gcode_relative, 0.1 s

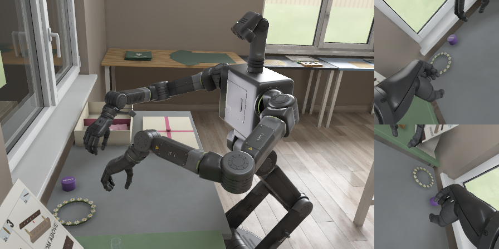R 609 -167 146, 13 -2 -99, 72 68 9, 36, tips 15 21 124, 21 72 125, 4 72 125, -12 73 122, -28 75 110. L 577 102 142, 0 0 -100, -89 46 0, 36, tips 15 -21 124, 21 -72 126, 4 -72 126, -13 -73 121, -28 -75 109. Base. Camera 744 1054 812, -36 -84 -41, -93 37 5

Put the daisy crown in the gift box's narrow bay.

T1 G91 G1 X0.0 Y0.0 Z0.0 A0.0 B0.0 C0.0 S36.0
T2 G91 G1 X0.0 Y0.0 Z0.0 A0.0 B0.0 C0.0 S36.7
M100 (base) 0.8 4.2 0.0
